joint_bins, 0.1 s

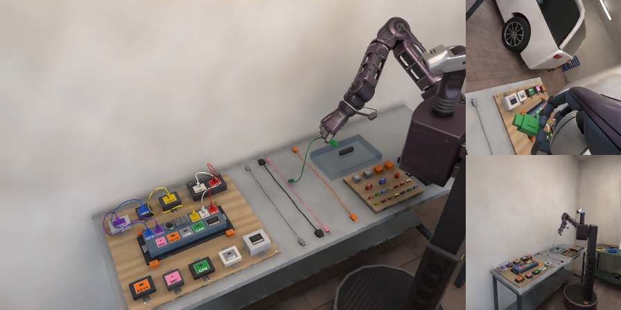R joints 127 12 -106 126 70 -34 44, 344 153 362, 31 8 -95, 6 99 11, 0, tips 14 30 91, 19 43 92, 6 38 52, -8 36 47, -18 35 43. Torso joints 772. Base. Camera -199 1199 1311, 52 -55 -65, -76 -65 -6

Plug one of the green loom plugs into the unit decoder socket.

139 131 130 124 143 129 109 1 128 128 128 128 128 128 128 128 128 128 128 128 128 128 128 128 128 128 128
